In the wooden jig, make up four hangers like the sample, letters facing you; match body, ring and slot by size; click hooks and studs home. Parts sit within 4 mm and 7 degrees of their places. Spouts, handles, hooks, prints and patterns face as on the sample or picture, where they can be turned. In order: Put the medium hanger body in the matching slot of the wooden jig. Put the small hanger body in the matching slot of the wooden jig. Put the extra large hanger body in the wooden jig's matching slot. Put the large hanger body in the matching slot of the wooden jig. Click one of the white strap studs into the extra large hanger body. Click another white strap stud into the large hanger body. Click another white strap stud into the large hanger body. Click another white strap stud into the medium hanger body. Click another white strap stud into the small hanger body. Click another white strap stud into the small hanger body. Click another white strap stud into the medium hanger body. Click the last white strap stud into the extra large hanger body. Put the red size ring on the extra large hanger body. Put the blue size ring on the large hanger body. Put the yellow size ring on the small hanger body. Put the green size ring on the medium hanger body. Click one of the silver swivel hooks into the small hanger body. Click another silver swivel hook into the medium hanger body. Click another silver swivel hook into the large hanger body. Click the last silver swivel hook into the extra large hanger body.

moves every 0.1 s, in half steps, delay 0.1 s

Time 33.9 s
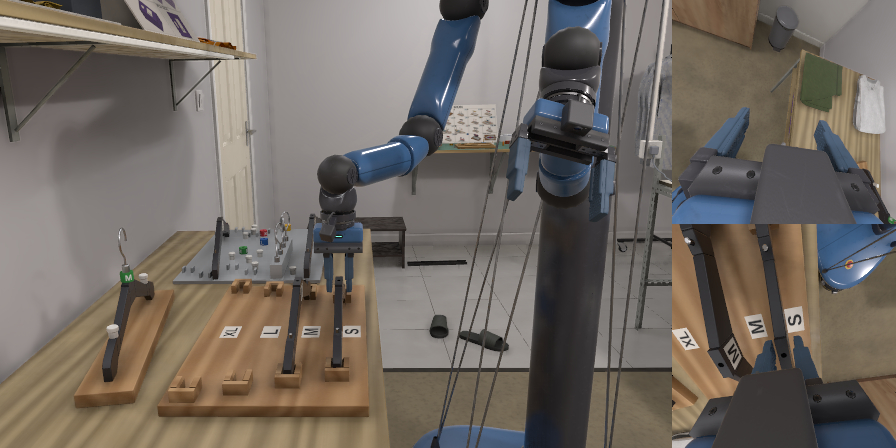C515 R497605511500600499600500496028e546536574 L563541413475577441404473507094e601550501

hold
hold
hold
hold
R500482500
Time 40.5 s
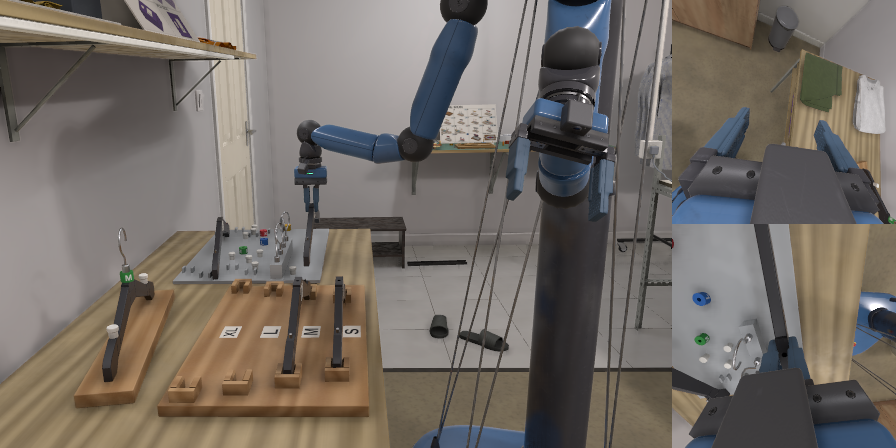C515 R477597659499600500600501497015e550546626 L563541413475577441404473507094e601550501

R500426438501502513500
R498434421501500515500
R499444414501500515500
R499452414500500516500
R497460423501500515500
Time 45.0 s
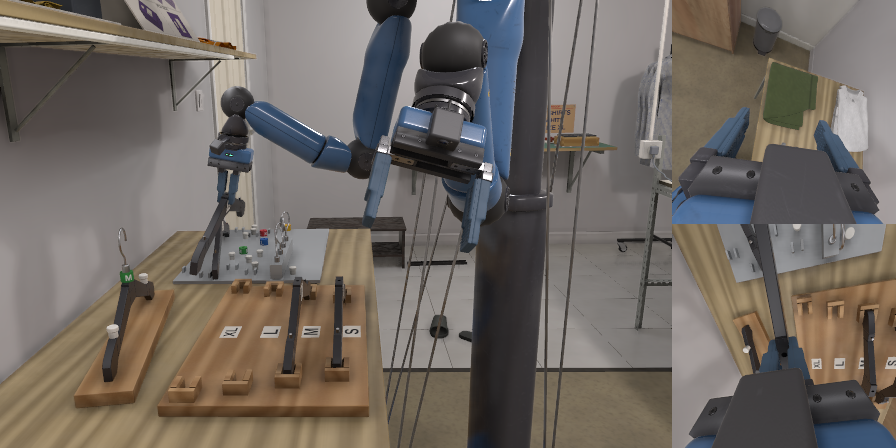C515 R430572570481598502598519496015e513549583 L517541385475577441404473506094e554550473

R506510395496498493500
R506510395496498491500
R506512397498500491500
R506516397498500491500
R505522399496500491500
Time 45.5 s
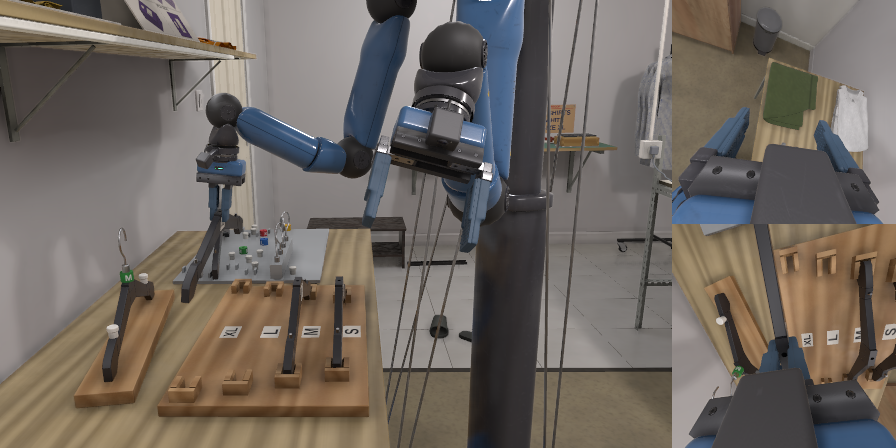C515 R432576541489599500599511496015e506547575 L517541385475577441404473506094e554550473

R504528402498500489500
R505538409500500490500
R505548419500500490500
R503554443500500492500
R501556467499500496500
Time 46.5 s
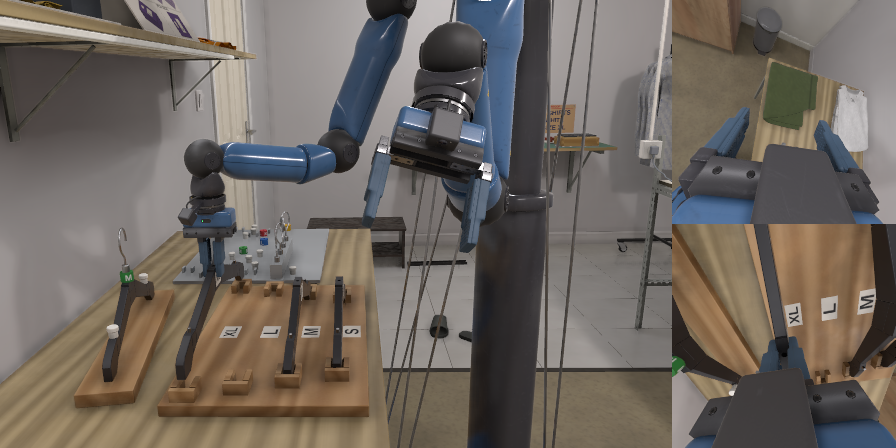C515 R434596514500600500600500496015e498541562 L517541385475577441404473506094e554550473

hold
R500502500
R501510502
R501520502500500498500
R501522502
R502516500
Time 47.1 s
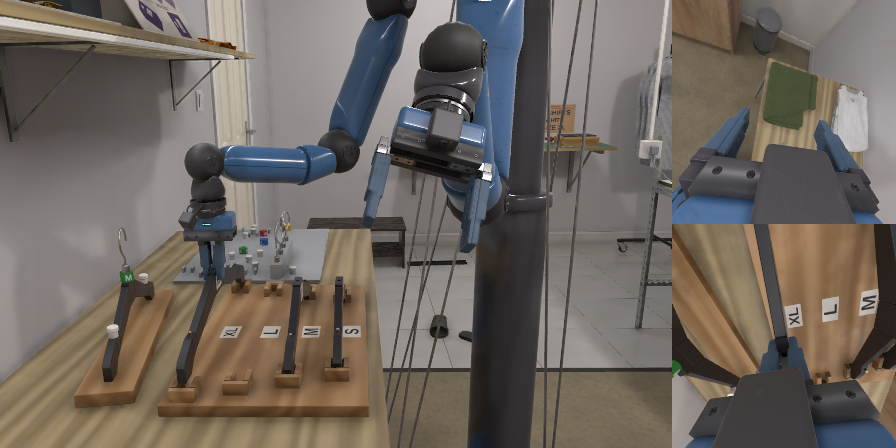C515 R434599514501600500600499496015e498541562 L517541385475577441404473506094e554550473

R500516500
R500516500
R500514500
R500512500
R502508500
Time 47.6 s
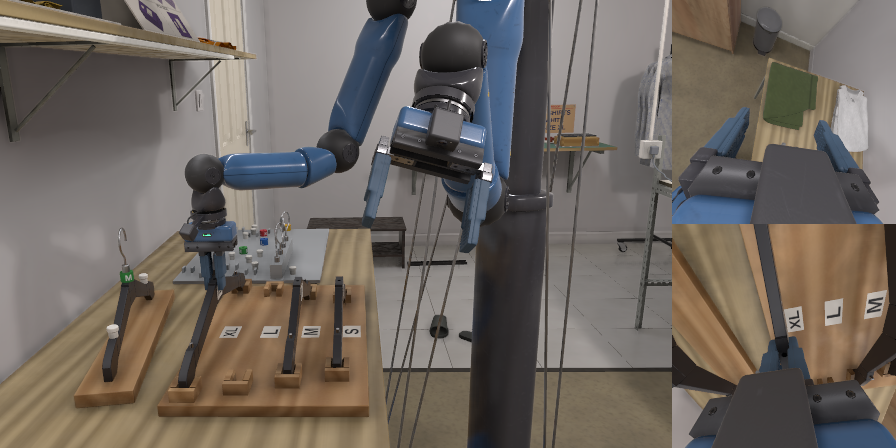C515 R434604514501600500600499496015e497541562 L517541385475577441404473506094e554550473

R502502500
hold
hold
R500502500500500500513
hold
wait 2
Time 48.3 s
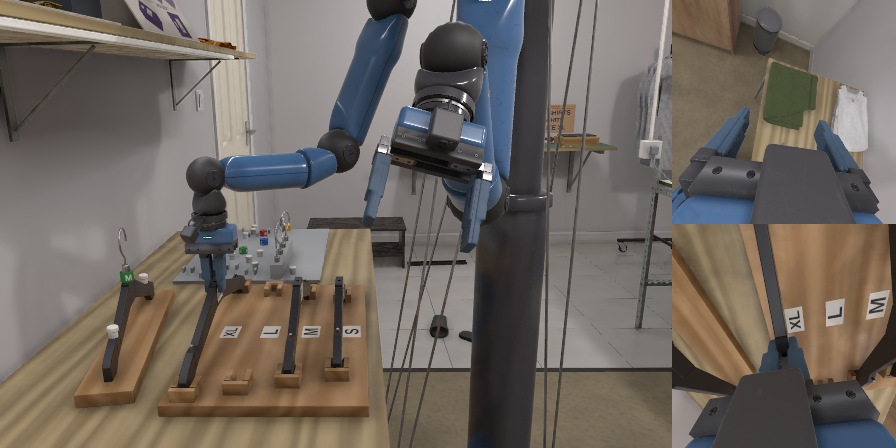C515 R434604514500600500600500496015e498541562 L517541385475577441404473506094e554550473

hold
hold
hold
hold
hold
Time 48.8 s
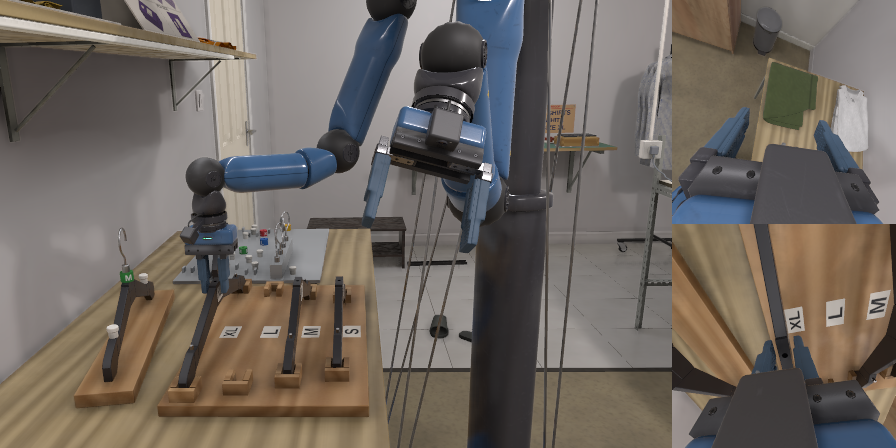C515 R434605514500600500600500496028e498541562 L517541385475577441404473506094e554550473

hold
hold
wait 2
R502482500
R501464504
R498452518
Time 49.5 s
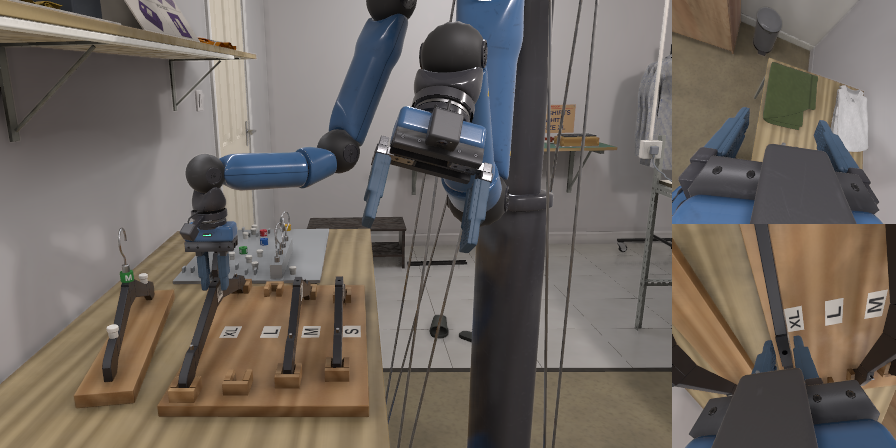C515 R434602514500600500600500496028e498542562 L517541385475577441404473506094e554550473

R494448536500498498500
R490452561
R485460583500498500500
R482468594500496500500
R483474599
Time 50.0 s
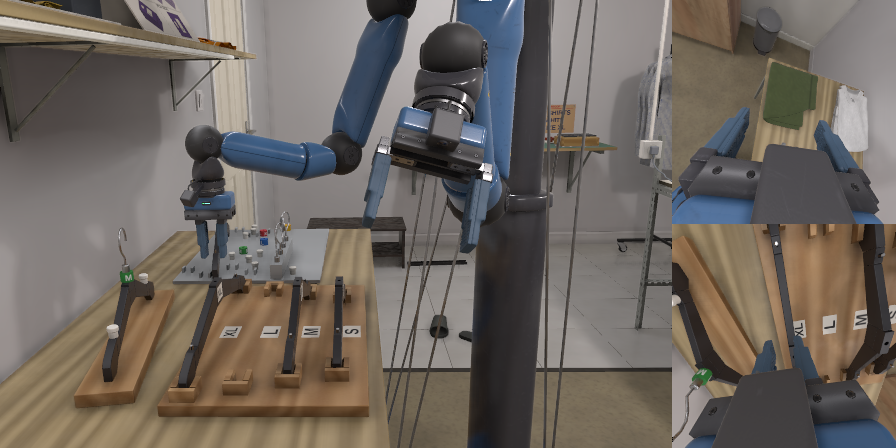C515 R431589532501600500600499498028e500544570 L517541385475577441404473506094e554550473

R482480601502498500500
R481484600502496500500
R481486600
R482488601502496500500
R482490603
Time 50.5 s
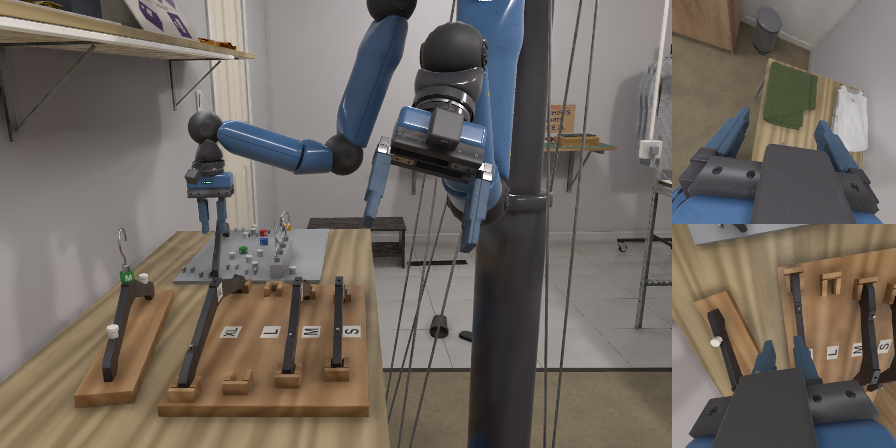C515 R426585557500600500600500501028e501545577 L517541385475577441404473506094e554550473

R482492603500498500503
R481492600500496500500
R481494600
R482494603502498500500
R482496603502496500500
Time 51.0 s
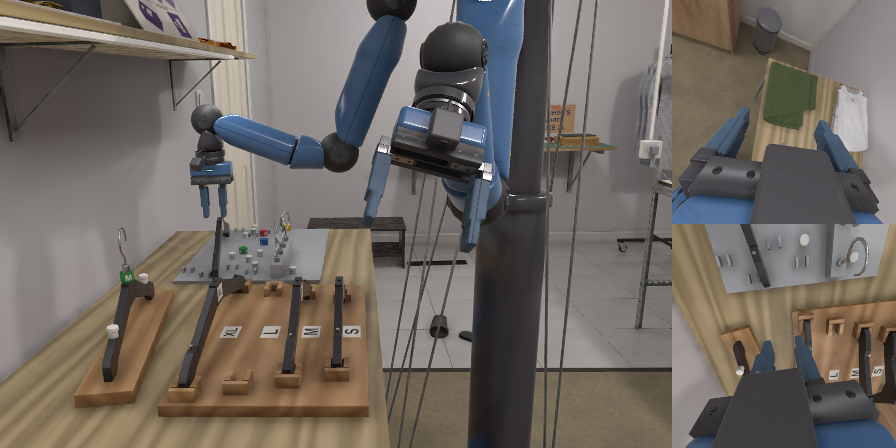C515 R421583586500600500600500504031e498545585 L517541385475577441404473506094e554550473

R480496602
R480496602500496500500
R482498601
R482500601502498500500
R482502603502496500500
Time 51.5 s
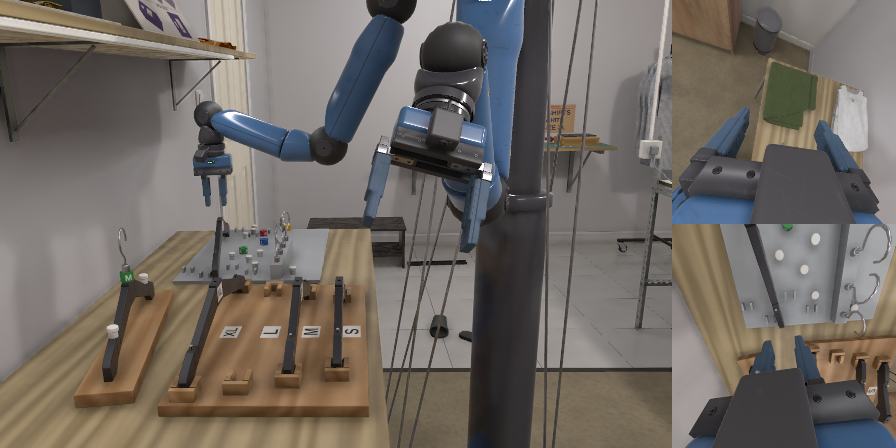C515 R416582614500600500600500507031e492542594 L517541385475577441404473506094e554550473

R482502601
R482506601500498500500
R481510600500496500500
R481516596502496500500
R483522589
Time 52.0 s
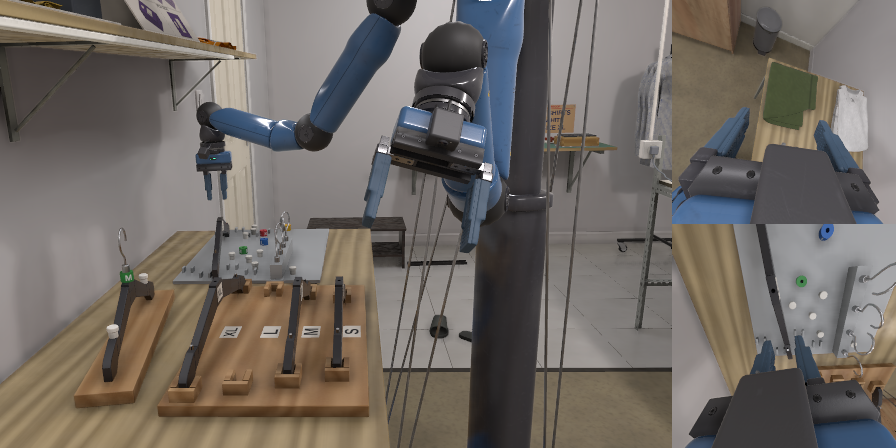C515 R410584642501600500599499511031e483535607 L517541385475577441404473506094e554550473

R488532569502498500500
R491538545
R495536521
R499528506
R500516498
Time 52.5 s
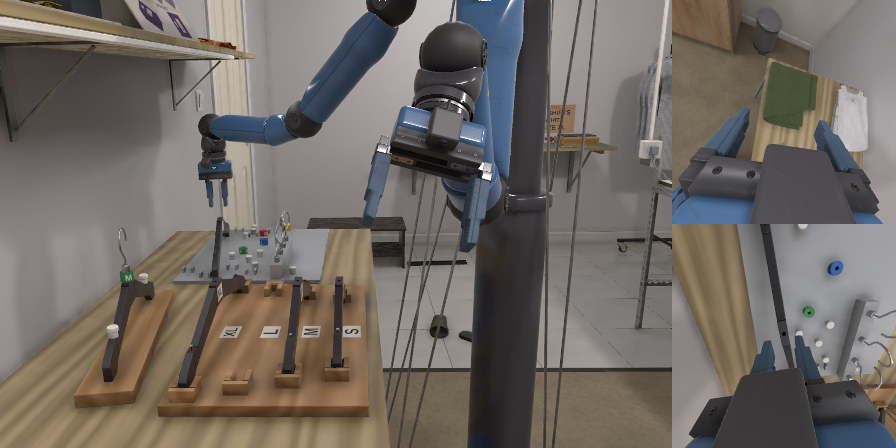C515 R408594656501600500599499512031e477527616 L517541385475577441404473506094e554550473

R500504498
hold
R500500500
R500502500
R500514500
R500526502
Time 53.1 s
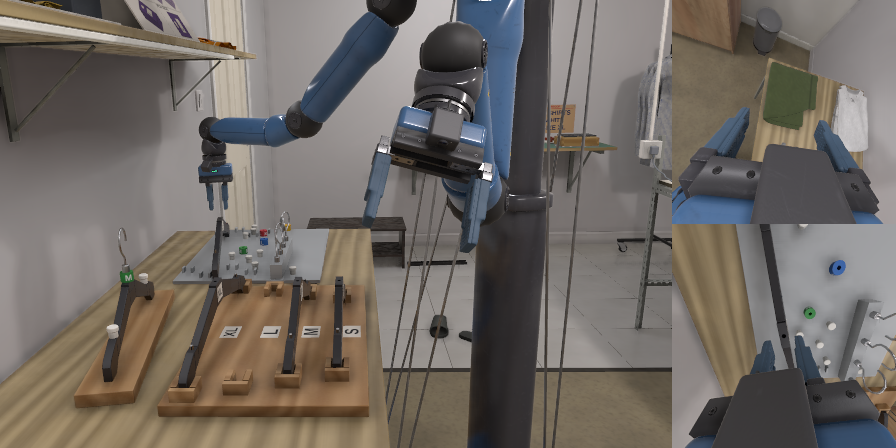C515 R408595656500600501599499512031e477527616 L517541385475577441404473506094e554550473

R500532502
R500534502
R500532500
R502526499
R500520500
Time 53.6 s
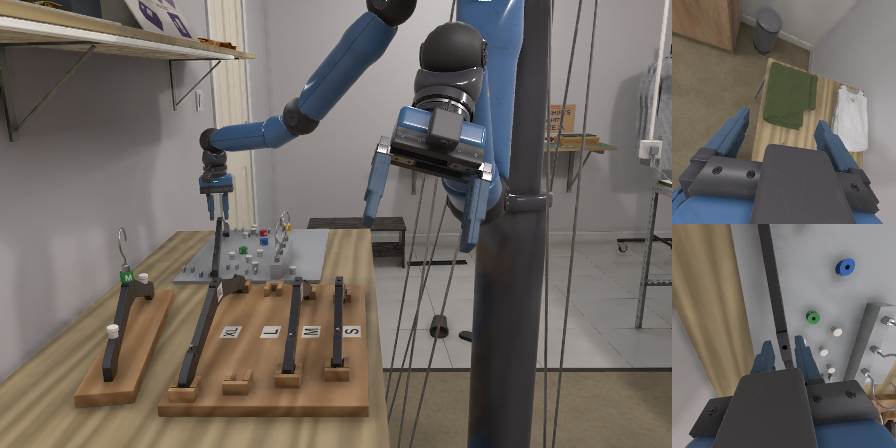C515 R408604656501600501599499512031e475525617 L517541385475577441404473506094e554550473

R500516500
R500508500
hold
hold
R502500500500500500469
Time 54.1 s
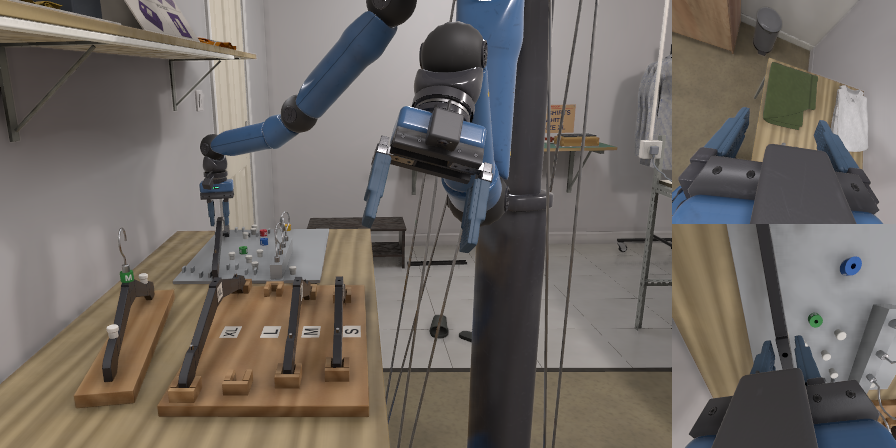C515 R408607656500600501599500512031e474524618 L517541385475577441404473506094e554550473

hold
hold
hold
R500500498
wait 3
R500482500
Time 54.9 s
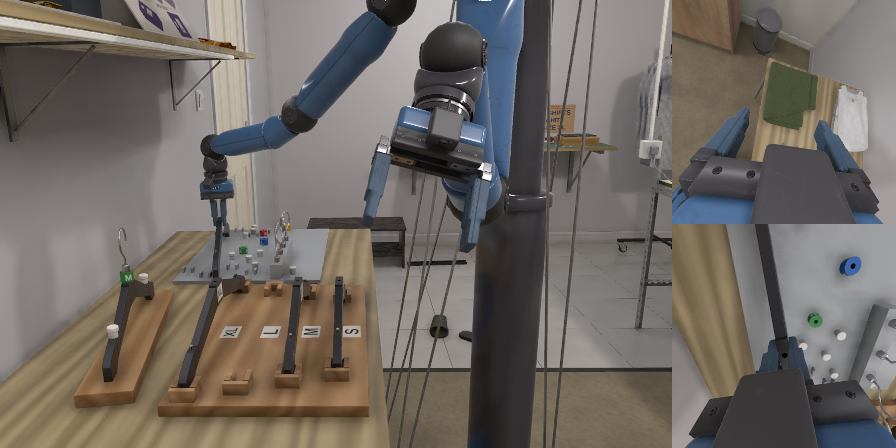C515 R408607656500600501599500511015e474524618 L517541385475577441404473506094e554550473

R500464498
R501446494
R506438485
R511432462500502502500
R521432439
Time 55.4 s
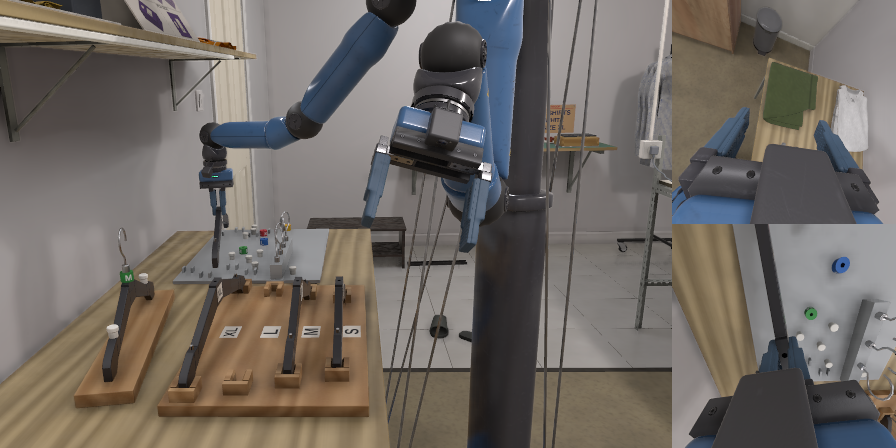C515 R409595653500600501599500512015e480531613 L517541385475577441404473506094e554550473

R527440420501502502500
R527450410503504505500
R529460404502504509500
R530468400502502509500
R532474399500502508500
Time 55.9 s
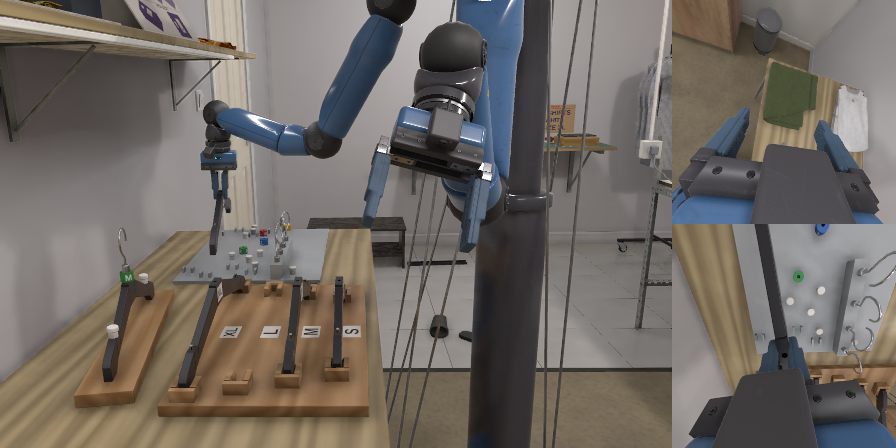C515 R415581633495600503599505509015e490540602 L517541385475577441404473506094e554550473

R532478401500502510500
R530482400500504510500
R531484396498504508500
R531484396496502507500
R531486396494502507500
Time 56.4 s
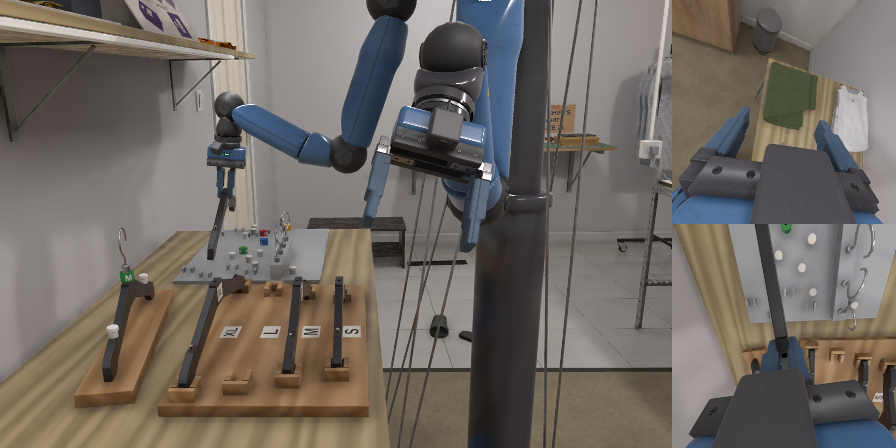C515 R424575605486599504599513506015e505547590 L517541385475577441404473506094e554550473

R533490395495502505500
R533492395493502503500
R533492395494502501500
R531494394492502500500
R533496395492502500500
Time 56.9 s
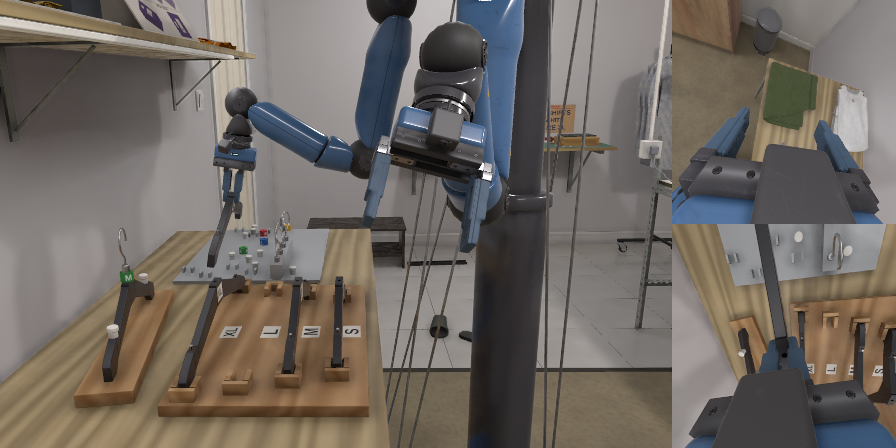C515 R434572573483598499598517503015e516550583 L517541385475577441404473506094e554550473

R533498395492502498500
R533502395492502498500
R533504393492502498500
R533508393495502497500
R533514395495504495500
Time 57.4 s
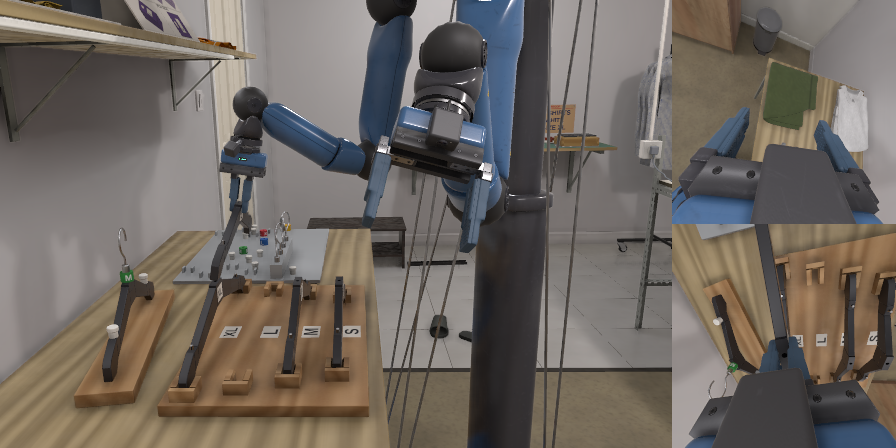C515 R443572548484598494599516500015e518550580 L517541385475577441404473506094e554550473

R533524397495504495500
R532532401497502493500
R531546411503502488500
R528558424508502483500
R520566449512500484500
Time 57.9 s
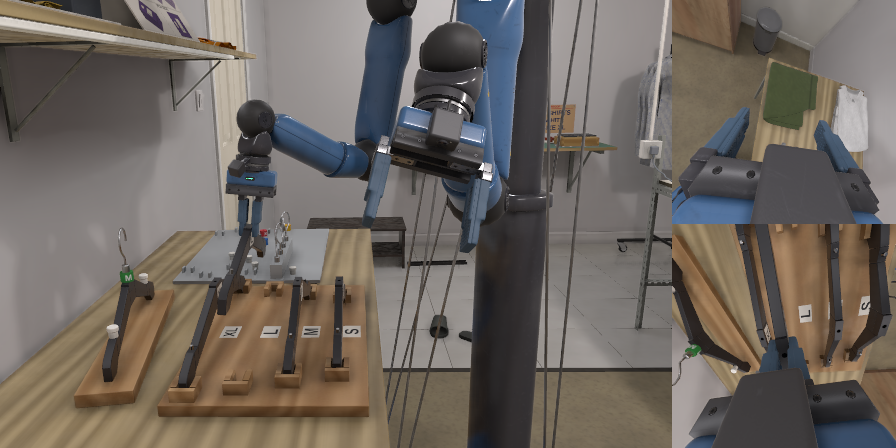C515 R452580521490599493599509496015e515549573 L517541385475577441404473506094e554550473

R511566472511500488500
R505554489506500493500
R502536499501500496500
R502518500
R500504500
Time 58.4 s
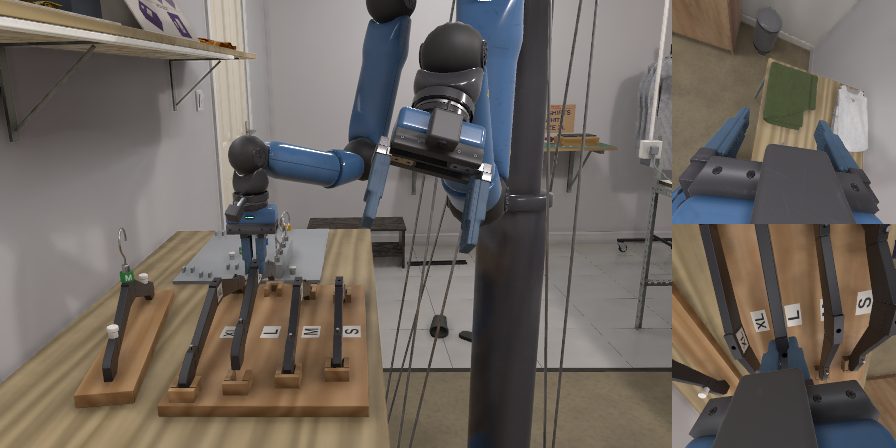C515 R455595513500600501600500496015e512547568 L517541385475577441404473506094e554550473

hold
hold
R500510500
R500522500
R501522502
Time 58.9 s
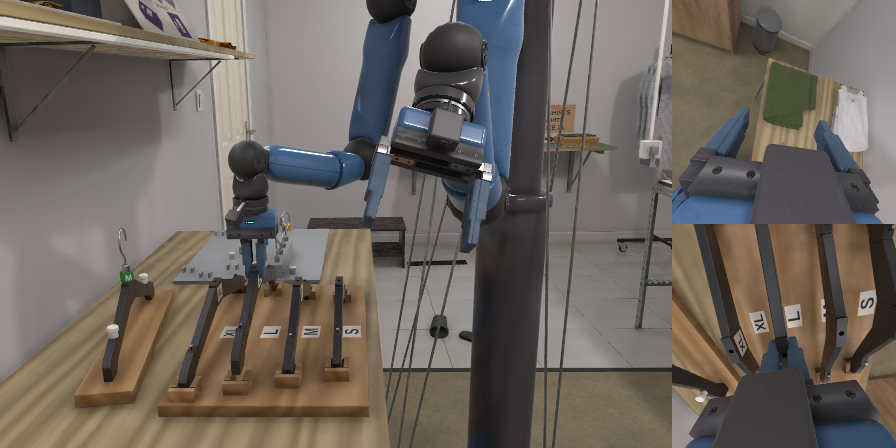C515 R455598513500600501600500496015e512547568 L517541385475577441404473506094e554550473

R500516500
R500516500
R500516500
R500514500
R500514500
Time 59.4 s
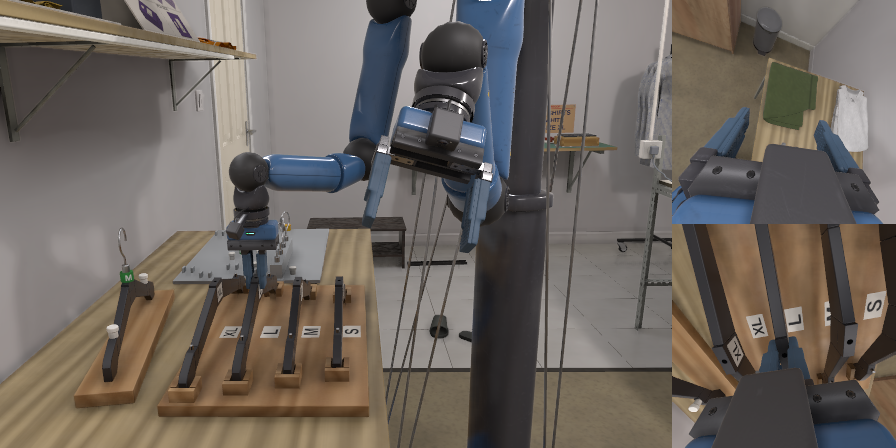C515 R455603513500600501600500496015e512547569 L517541385475577441404473506094e554550473

hold
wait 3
R502502500500500500513
hold
hold
hold
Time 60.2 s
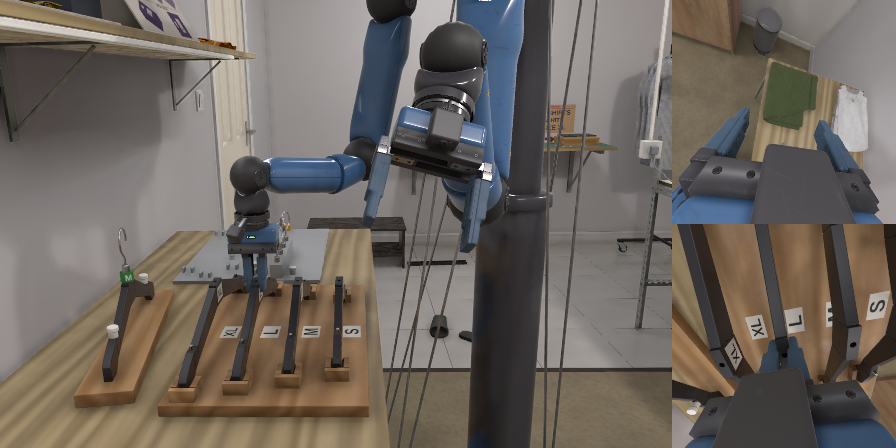C515 R455604513500600501600500496015e512547569 L517541385475577441404473506094e554550473

R500500500
hold
hold
hold
hold
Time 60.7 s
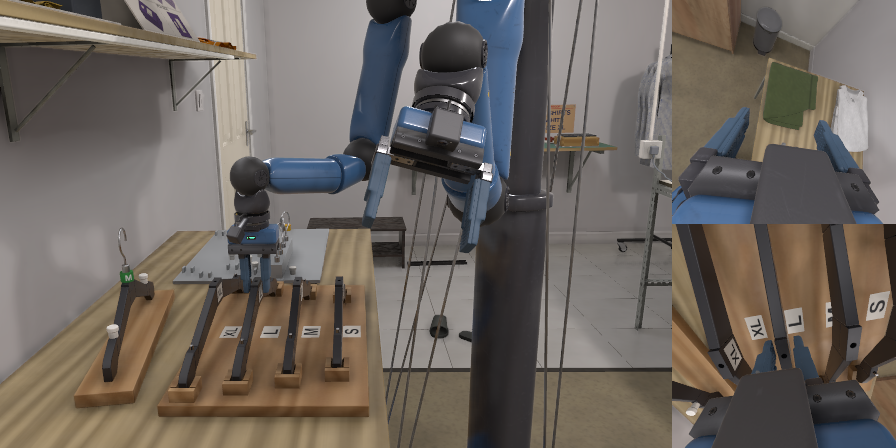C515 R455605513500600501600500496028e512547569 L517541385475577441404473506094e554550473

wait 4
R500496500
R500482502
R499466504
R497452512
R496446524500498500500
R492460543
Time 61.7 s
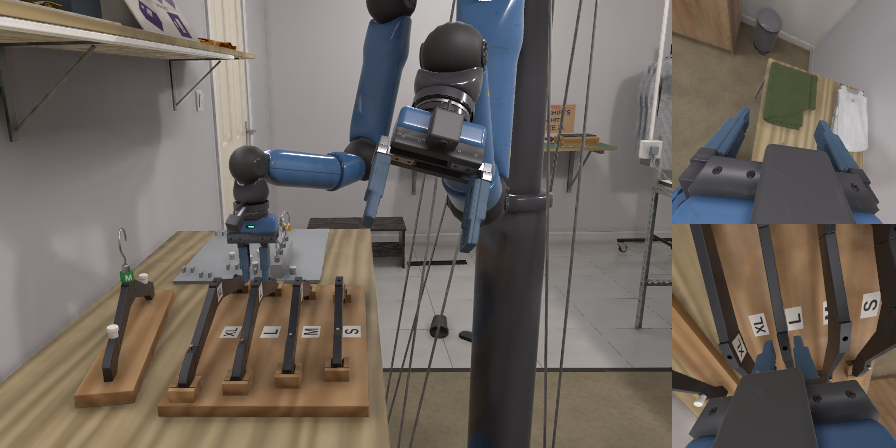C515 R455598515500600500600500496028e512548569 L517541385475577441404473506094e554550473

R487478563502496500500
R485488581502494500500
R484494595500494500500
R481496600500494500500
R481496600500494498500
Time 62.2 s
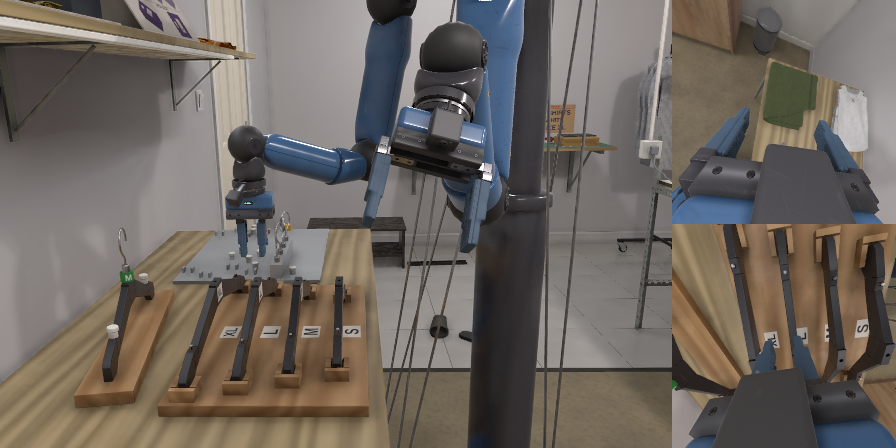C515 R451591533500600500600500500028e516549577 L517541385475577441404473506094e554550473

R481496600500494498500
R481496600502494500508
R481498600502494500500
R480496602502494500500
R480496602502494500500
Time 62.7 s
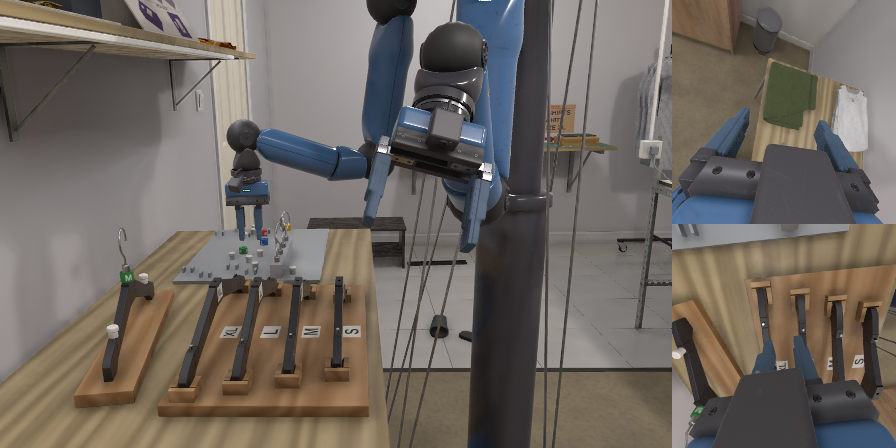C515 R445590564500600500600500507028e520550584 L517541385475577441404473506094e554550473

R480496602500492500500
R480496602500492500500
R481496600502494500500
R479496600502494500500
R478496602502494500500
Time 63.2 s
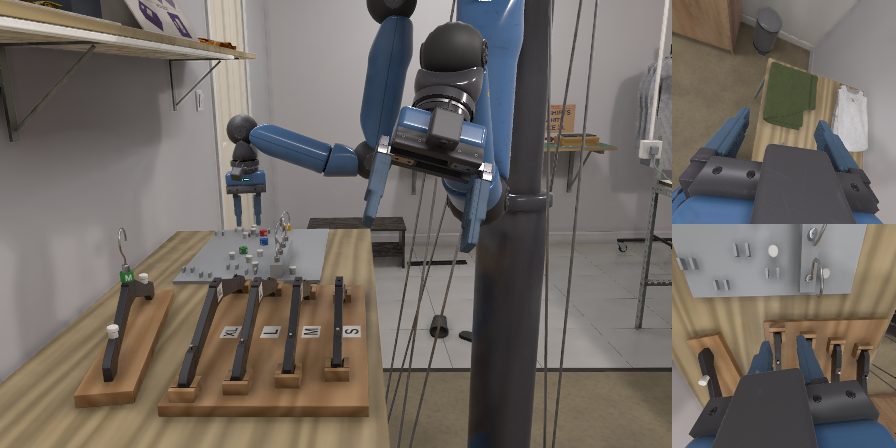C515 R441589589500600500599500513036e518550586 L517541385475577441404473506094e554550473

R478496604502494500500
R480496602500494500500
R481496600500494500500
R479496596502494500500
R482496584502494500500
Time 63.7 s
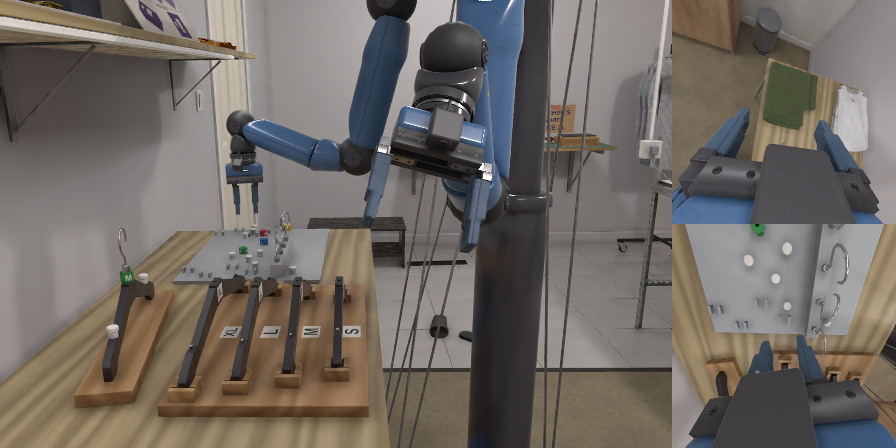C515 R435588617500600499598500518036e509548593 L517541385475577441404473506094e554550473

R485496571
R490496551500498500500
R494498534500498500500
R496498516502498500500
R499498504
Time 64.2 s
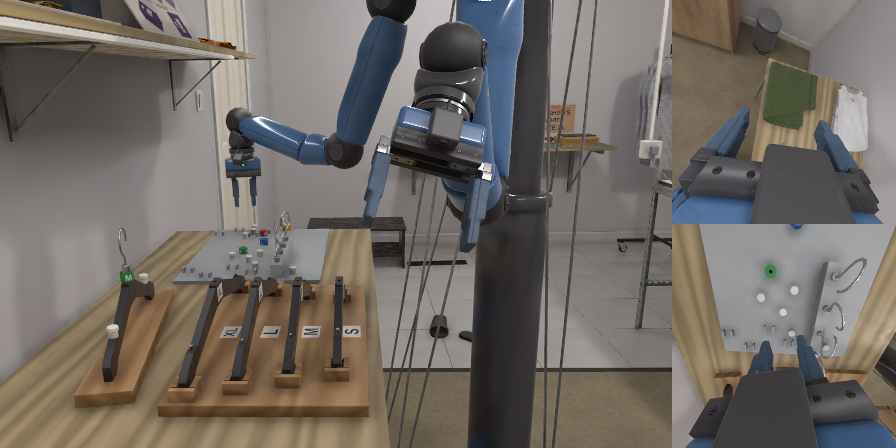C515 R432588634500600499598500522036e502545600 L517541385475577441404473506094e554550473

hold
hold
R500502500
R500508500e500508500 L500508500e500508500
R500520500e500522500 L500520500e500522500
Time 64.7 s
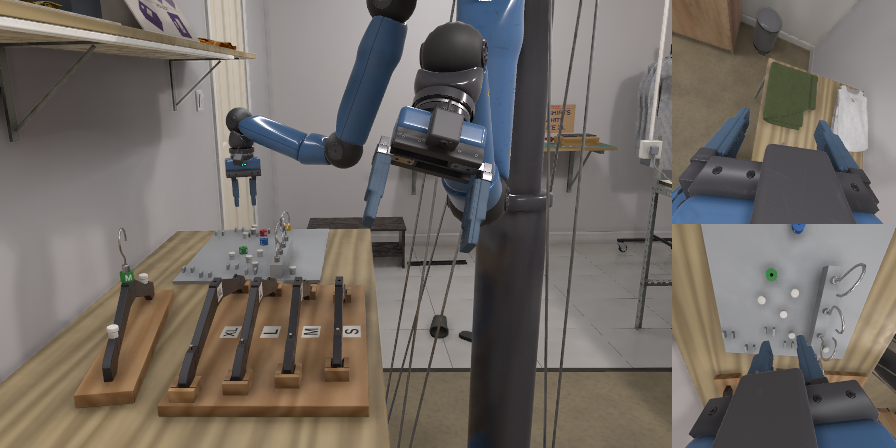C515 R431588635500600500597500522036e502546600 L517541385475577441404473506094e554551474

R500534500e500536500 L500534500e500536500
R500546500e500542500 L500544500e501542502
R500554500e502544499 L500554500e504544509
R500548500e502542500 L500548500e503542507
R500540500e500540500 L500540500e500540500
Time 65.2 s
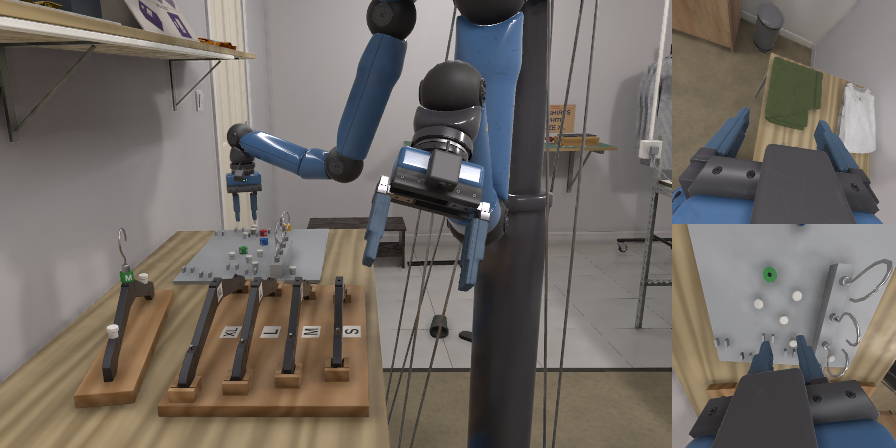C515 R431600635500600500597500522036e502554600 L517553385475577441404473506094e555560475

R500536500e500540500 L500536500e499540498
R500538498e500540500 L502540500e500540500
R500540498e500540500 L502540500e500540500
R500540500e500540500 L500538500e500540498
R502538500e500540500 L500538500e499540498
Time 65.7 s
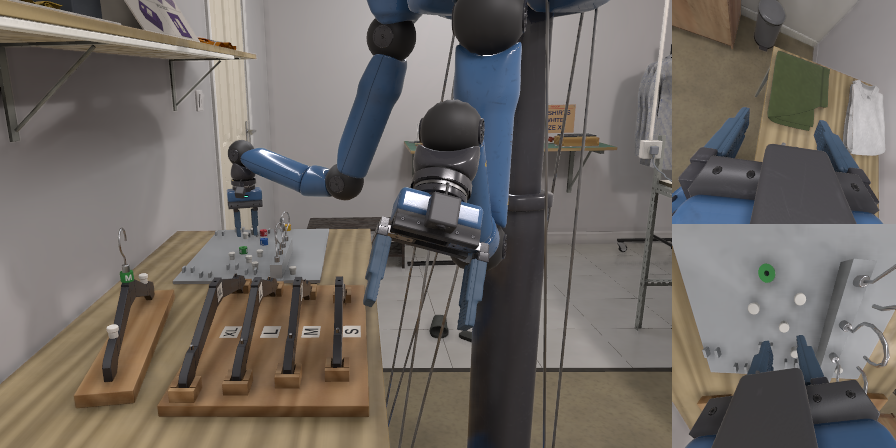C515 R431611635500600500597500522036e502566600 L517564385475577441404473506094e555571475

R500534500e500540500 L500536500e499540498
R500526500e498540501 L500526500e496540491
R500512500 L500512500e496522491
hold
hold
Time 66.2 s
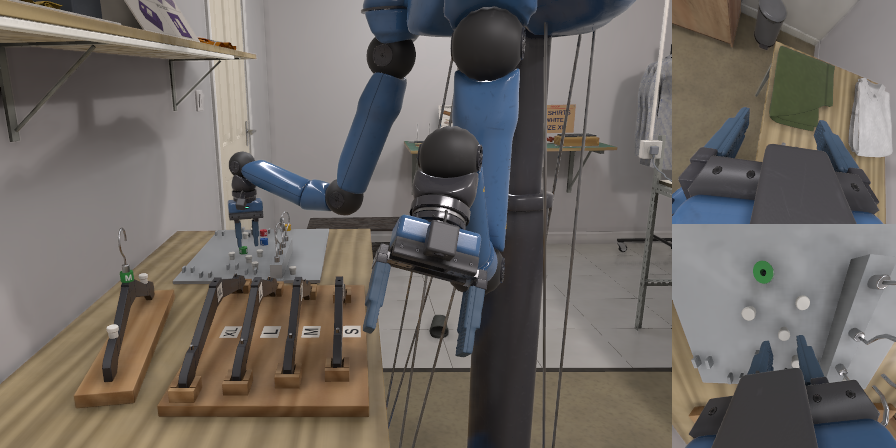C515 R431617635500600500597500522036e501575600 L517570385475577441404473506094e554580473

hold
hold
R500518500
R500532500
R502536500
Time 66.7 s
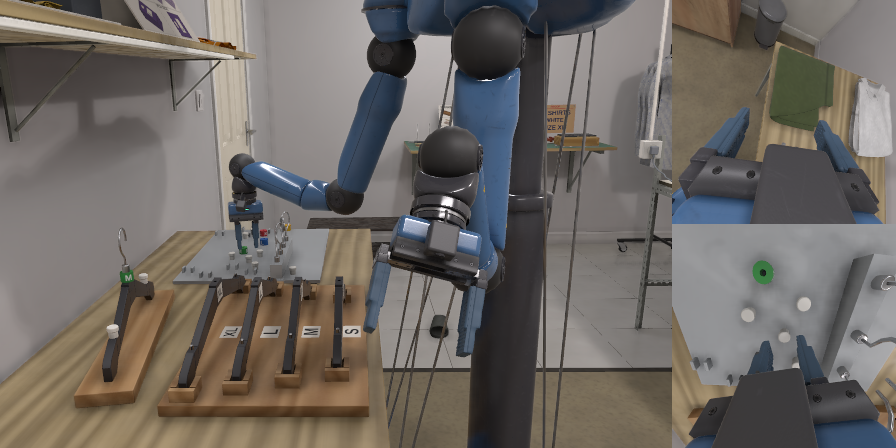C515 R431620635500600500597500522036e502575600 L517571385475577441404473506094e554580474

R502532500
R502528500
R500522500
R500512500
hold
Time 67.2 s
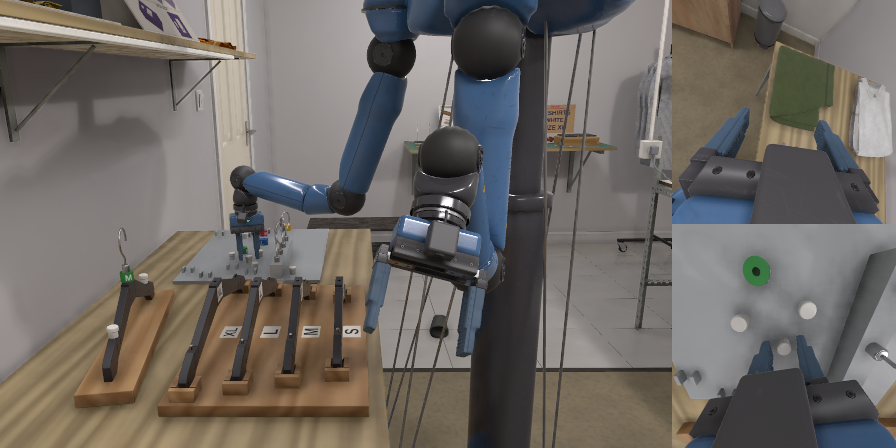C515 R432628635500600500597500522036e503576599 L517571385475577441404473506094e554580474

hold
R500500500498500500464
hold
hold
hold
hold
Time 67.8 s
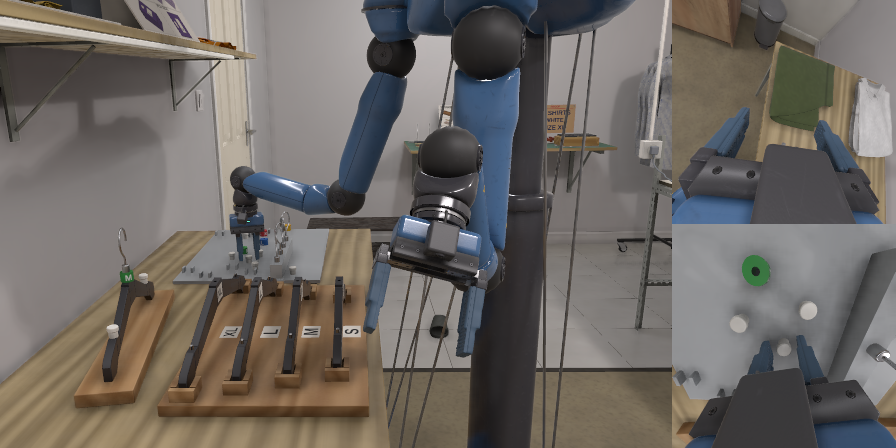C515 R432628635500600499597500522029e503575599 L517571385475577441404473506094e554580474

hold
hold
hold
R500480498501500502500
R500460492501498502500
R499448471503492505500
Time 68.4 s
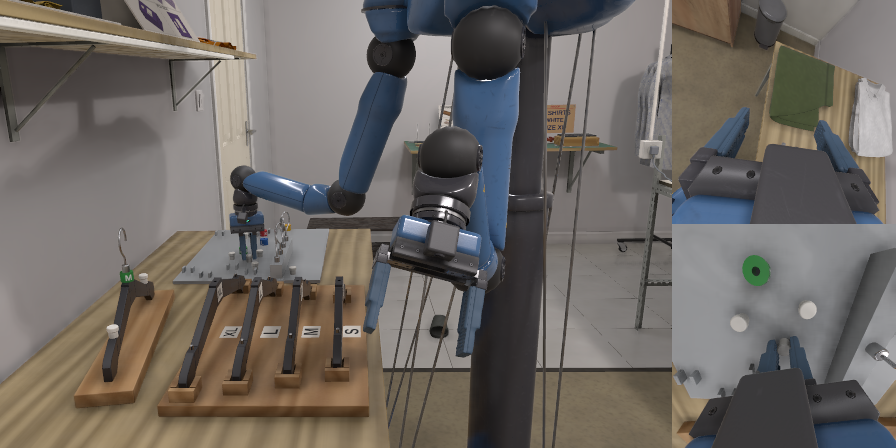C515 R432626635500600500597500522018e503576599 L517571385475577441404473506094e554580474

R496444448504488509500
R497448423504482511500
R497454407503478513500
R497460399503476513500
R496464394502476511500
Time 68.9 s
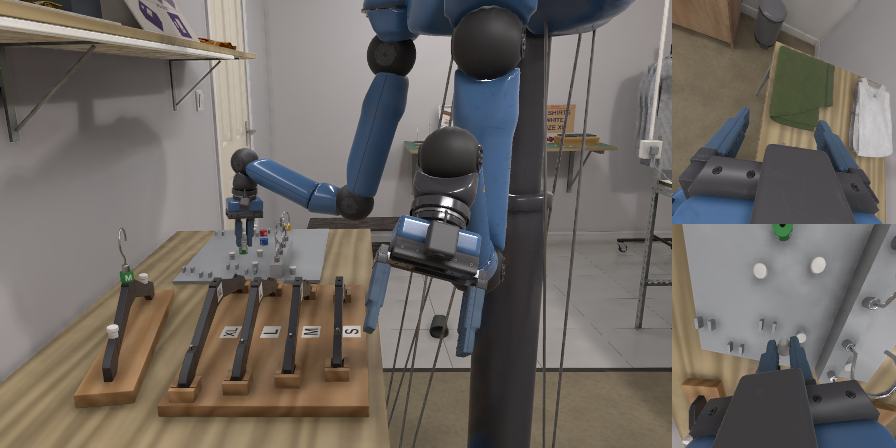C515 R431612618490599503593508535018e509578593 L517571385475577441404473506094e554580474

R496470394500476508500
R497472392498474508500
R497474390498474508500
R497476390498474508500
R499478391497474505500
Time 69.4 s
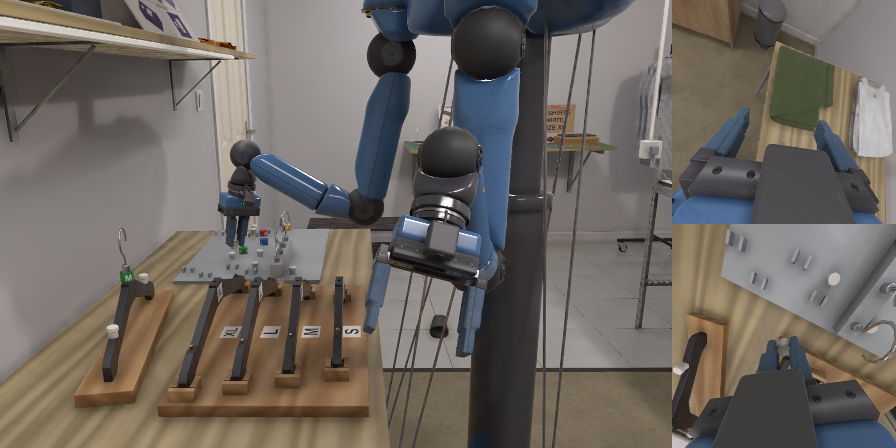C515 R430603589481598501581515557018e514579586 L517571385475577441404473506094e554580474

R499478389497474503500
R497478388497476503500
R497480388497474503500
R497482388498474501500
R497482388498474500500
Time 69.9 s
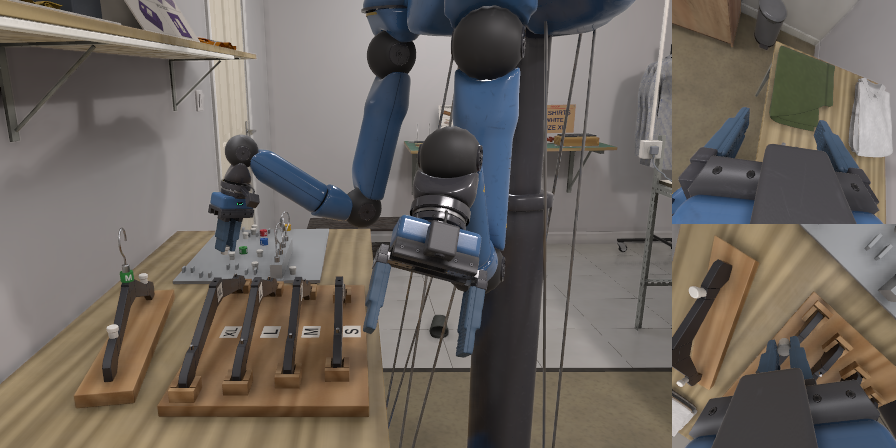C515 R430597558477597494564519574018e511579580 L517571385475577441404473506094e554580474

R499484389498474500500
R499484389498474500500
R499484389498474500500
R501486389499474498500
R501488389500474498500
